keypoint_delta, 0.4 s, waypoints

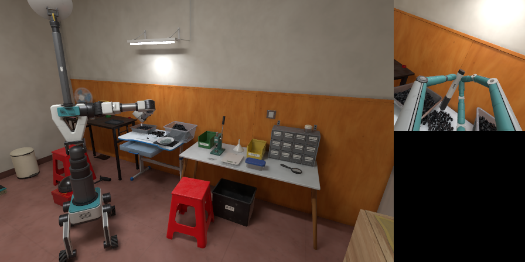R -555 469 2242, 11 -3 99, 99 9 -11, 9, tips 0 -15 199, 6 7 197, -2 8 197. Base. Camera 933, 0 32 95, 100 -1 0

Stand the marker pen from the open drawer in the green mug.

R501498502503495499494493500t500520493i485487492m515485491 B500500500
